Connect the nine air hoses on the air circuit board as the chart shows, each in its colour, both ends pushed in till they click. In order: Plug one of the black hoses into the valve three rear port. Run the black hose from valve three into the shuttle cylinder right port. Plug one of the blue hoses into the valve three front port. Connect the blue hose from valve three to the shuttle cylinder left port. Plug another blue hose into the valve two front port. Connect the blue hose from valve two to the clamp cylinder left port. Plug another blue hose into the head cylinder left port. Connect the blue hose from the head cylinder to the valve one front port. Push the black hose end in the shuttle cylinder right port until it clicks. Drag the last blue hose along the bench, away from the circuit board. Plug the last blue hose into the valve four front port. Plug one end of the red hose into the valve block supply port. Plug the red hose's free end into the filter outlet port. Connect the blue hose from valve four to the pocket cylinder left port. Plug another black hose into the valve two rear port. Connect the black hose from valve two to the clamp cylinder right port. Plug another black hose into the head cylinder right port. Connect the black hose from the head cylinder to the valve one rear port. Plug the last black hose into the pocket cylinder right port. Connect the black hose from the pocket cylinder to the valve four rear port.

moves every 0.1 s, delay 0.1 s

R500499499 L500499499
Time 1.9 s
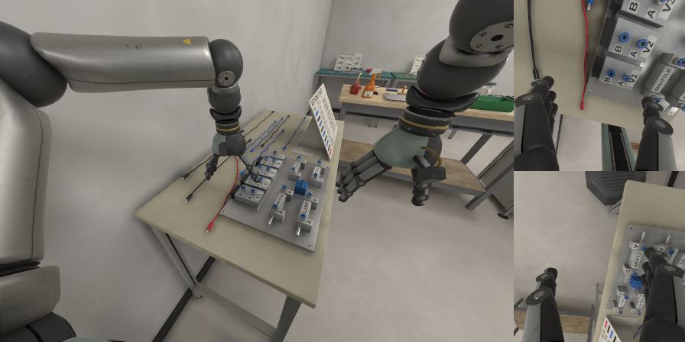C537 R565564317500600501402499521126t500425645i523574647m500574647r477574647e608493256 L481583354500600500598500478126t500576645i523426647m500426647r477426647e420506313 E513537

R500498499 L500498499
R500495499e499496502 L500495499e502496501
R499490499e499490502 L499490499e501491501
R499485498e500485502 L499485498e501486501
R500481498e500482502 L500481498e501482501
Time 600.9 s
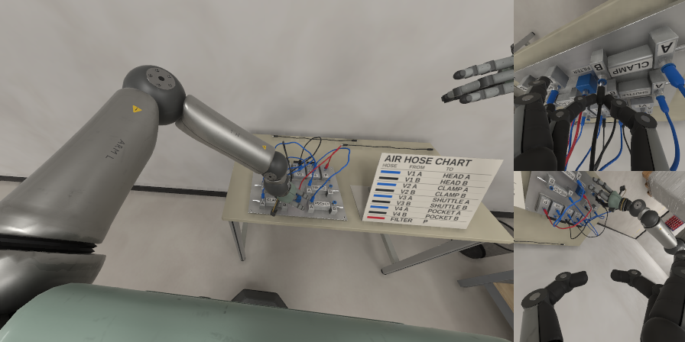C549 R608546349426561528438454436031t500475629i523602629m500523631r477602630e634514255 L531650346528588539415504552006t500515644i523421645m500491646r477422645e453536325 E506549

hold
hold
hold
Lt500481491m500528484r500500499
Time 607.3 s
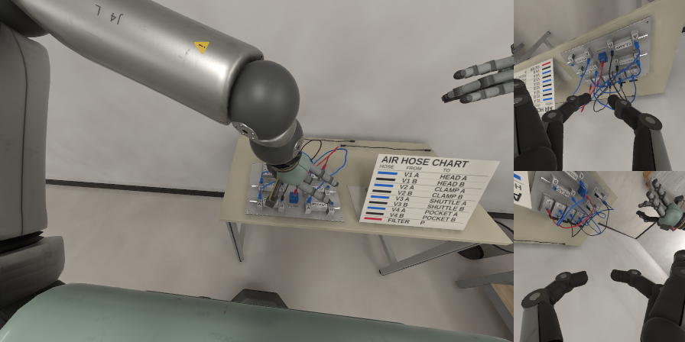C549 R608546349426562528438454436031t500475629i523602629m500523631r477602630e634514256 L524590322529587539415504553024t500522645i523398629m500480646r477397629e437498310 E506549

B514470500
B516466500
B518461500
B520457500
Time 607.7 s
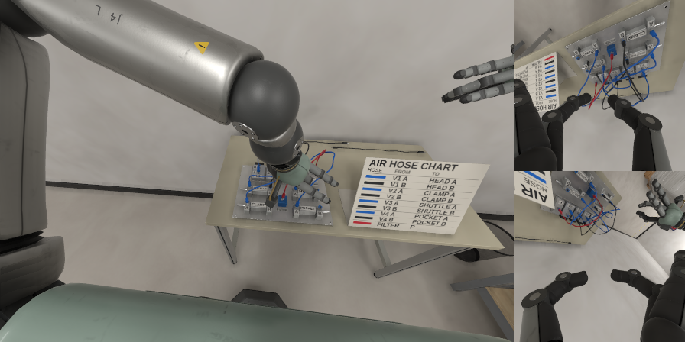C549 R608546349426562528438454436031t500475629i523602629m500523631r477602630e632514255 L524590322528587539415504553024t500522645i523398629m500480646r477397629e435499309 E506549

B522454500
B524449500
B525447500
B526443500
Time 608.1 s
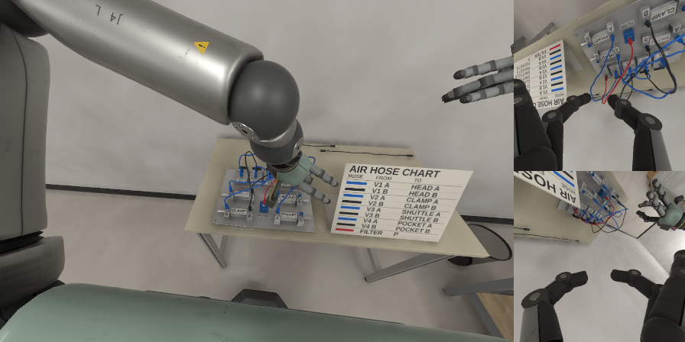C549 R608546349426561528438454436031t500475629i523602629m500523631r477602630e631514254 L524590322528588539415504553024t500522645i523398629m500480646r477397629e434498309 E506549

B528440500
B528440500
B529438499
B530437500
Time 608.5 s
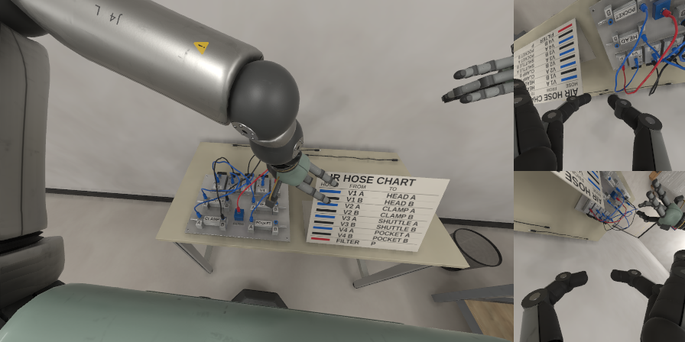C549 R608546349426561528438454436031t500475629i523602629m500523631r477602630e630514254 L524590322528588539415504553024t500522645i523398629m500480646r477397629e433498308 E506549

B530437500
B530436500
B529436500
B530435500
